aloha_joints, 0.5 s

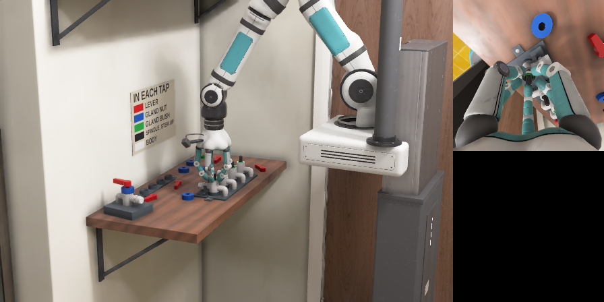R joints -16 27 124 -1 29 99, 474 116 65, 0 -1 -100, 13 -99 1, 26, tips 0 -21 147, 20 -6 147, 12 17 146, -13 16 146, -20 -6 146. Torso joints 705. Base. Camera -485 1873 666, 45 -86 -25, -89 -46 0
[-0.275, 0.466, 2.158, -0.013, 0.513, 1.727, 0.16, 0.000, -0.021, 0.147, 0.020, -0.006, 0.147, 0.012, 0.017, 0.146, -0.013, 0.016, 0.146, -0.020, -0.006, 0.146, 0.705, 0.000, 0.000, 0.000]

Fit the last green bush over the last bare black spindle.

[-0.258, 0.427, 2.156, -0.012, 0.555, 1.709, 0.18, 0.000, -0.022, 0.147, 0.021, -0.007, 0.147, 0.014, 0.018, 0.147, -0.014, 0.018, 0.147, -0.022, -0.007, 0.147, 0.705, 0.000, 0.000, 0.000]
